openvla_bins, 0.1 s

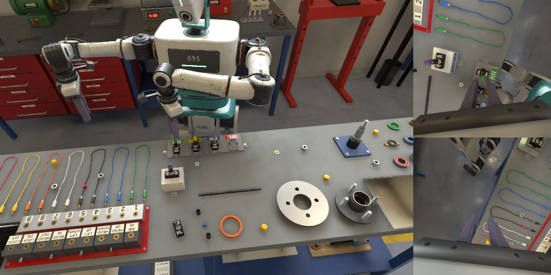R -477 -90 975, 3 69 73, 34 68 -65, 34. L -126 -18 958, 3 69 73, -48 -63 61, 22. Base. Camera 797, -3 -68 -73

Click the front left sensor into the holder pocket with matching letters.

128 128 128 128 128 128 68 128 128 128 128 128 128 44 128 128 133
